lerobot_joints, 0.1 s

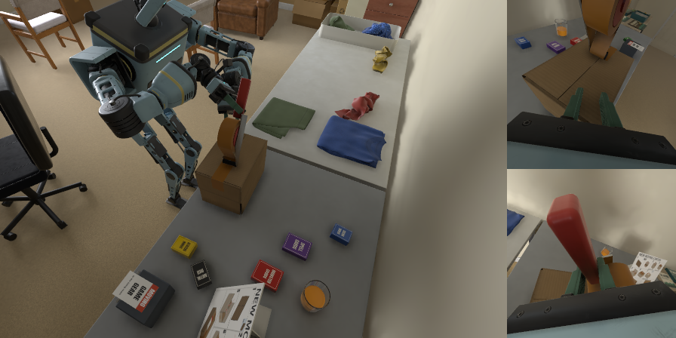R joints 121 41 -86 118 32 -98 44, 595 -213 373, 88 -29 -38, 3 -77 64, 22. L joints 98 12 -80 95 55 -43 24, 531 -163 222, 37 -76 -53, -90 -43 -1, 31. Torso joints 441. Base. Camera 892 -832 905, -23 59 -78, 92 39 3
{"right_j1.pos": 121.2, "right_j2.pos": 40.8, "right_j3.pos": -86.1, "right_j4.pos": 118.4, "right_j5.pos": 32.1, "right_j6.pos": -97.8, "right_j7.pos": 43.8, "right_grip.pos": 20, "left_j1.pos": 97.9, "left_j2.pos": 12.0, "left_j3.pos": -80.0, "left_j4.pos": 94.8, "left_j5.pos": 55.2, "left_j6.pos": -42.7, "left_j7.pos": 24.1, "left_grip.pos": 28, "t1.pos": 441.0, "forward.pos": 0.0, "left.pos": 0.0, "turn_left.pos": 0.0}

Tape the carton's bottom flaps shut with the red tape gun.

{"right_j1.pos": 120.8, "right_j2.pos": 41.2, "right_j3.pos": -85.8, "right_j4.pos": 118.3, "right_j5.pos": 32.5, "right_j6.pos": -97.1, "right_j7.pos": 44.6, "right_grip.pos": 0, "left_j1.pos": 90.4, "left_j2.pos": 11.8, "left_j3.pos": -76.7, "left_j4.pos": 101.8, "left_j5.pos": 31.9, "left_j6.pos": -48.5, "left_j7.pos": 41.7, "left_grip.pos": 28, "t1.pos": 440.6, "forward.pos": 0.0, "left.pos": 0.1, "turn_left.pos": 0.0}
